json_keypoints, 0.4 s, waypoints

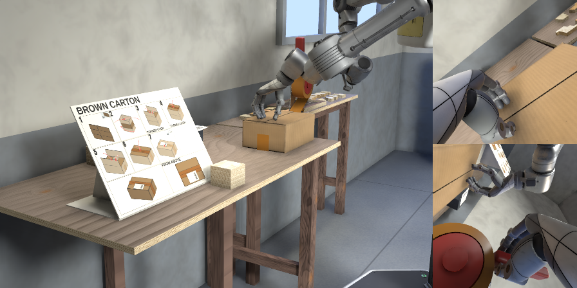R 384 -428 281, 82 -57 0, 56 81 19, 17, tips 15 30 135, 25 61 134, 7 65 135, -11 70 131. L 524 -238 120, 2 -2 -100, -82 57 -2, 34, tips 15 -27 133, 25 -78 135, 7 -77 135, -12 -79 131. Base. Camera 735 1703 485, -1 -97 -24, -100 1 0
{"right": {"points": [285.7, -359.8, 281.6, 374.0, -443.1, 278.0, 394.8, -413.0, 284.9], "thumb": [15.1, 29.8, 134.5], "index": [24.6, 61.3, 133.7], "middle": [7.3, 65.2, 135.4], "ring": [-10.7, 69.8, 131.5]}, "left": {"points": [521.4, -236.4, 240.2, 501.3, -223.1, 119.5, 545.7, -253.8, 120.8], "thumb": [14.8, -27.2, 133.4], "index": [24.5, -77.7, 135.0], "middle": [6.8, -77.2, 134.9], "ring": [-11.5, -79.4, 131.3]}, "base": [0.0, 0.0, 0.000]}

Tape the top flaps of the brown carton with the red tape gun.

{"right": {"points": [296.4, -345.5, 295.3, 389.5, -422.0, 294.8, 401.5, -404.5, 296.1], "thumb": [15.3, 61.6, 123.3], "index": [23.4, 55.9, 131.7], "middle": [6.1, 53.1, 130.1], "ring": [-10.8, 63.8, 129.6]}, "left": {"points": [521.2, -235.4, 233.6, 499.7, -220.9, 113.0, 546.9, -253.5, 114.3], "thumb": [14.0, -24.5, 134.1], "index": [24.5, -77.9, 135.0], "middle": [6.9, -77.7, 134.7], "ring": [-11.5, -78.9, 131.8]}, "base": [-0.2, -0.1, 0.000]}
